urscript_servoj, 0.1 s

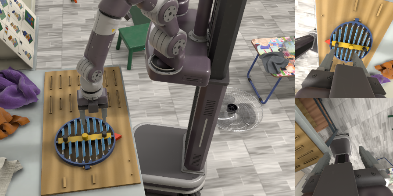R joints -16 18 29 121 0 13 16, 332 -112 89, 0 0 -100, 0 -100 0, 94. L joints 48 21 14 120 0 25 59, 279 427 138, 0 0 -100, 96 29 0, 60. Torso joints 709. Base. Camera 45 1221 1072, 5 -70 -71, -99 -12 5
servoj([-0.2745, 0.3079, 0.5001, 2.1069, -0.0022, 0.2277, 0.2765]) # right
rq_move(0) # right
servoj([0.8297, 0.3615, 0.2398, 2.0996, 0.0063, 0.4352, 1.0311]) # left
rq_move(93) # left
set_torso([0.709])
set_base([0.000, 0.000, 0.0000])

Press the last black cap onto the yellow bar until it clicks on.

servoj([-0.2743, 0.3083, 0.5003, 2.1067, -0.0014, 0.2272, 0.2757]) # right
servoj([0.8076, 0.3772, 0.1954, 2.0298, 0.0084, 0.5340, 1.0521]) # left
set_base([0.000, 0.000, -0.0003])
